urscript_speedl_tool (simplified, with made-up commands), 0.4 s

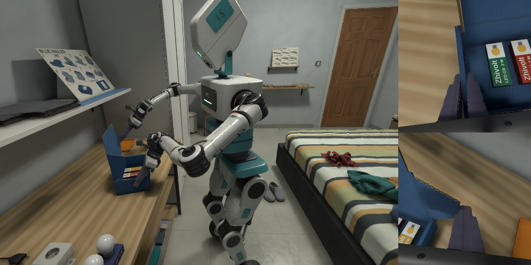R -493 456 1050, -64 71 -30, -43 0 90, 0. L -322 564 770, -56 82 -13, -23 0 97, 9. Base. Camera 616, -1 37 93, 100 3 0

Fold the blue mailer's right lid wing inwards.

right: speedl(in_tool([-0.057, -0.057, -0.060, 0.00, 0.00, 0.00]), a=5)
right: rq_move(255)
left: speedl(in_tool([0.000, 0.000, 0.000, 0.00, 0.00, 0.00]), a=5)
left: rq_move(255)
set_base([0.000, 0.000, 0.000])
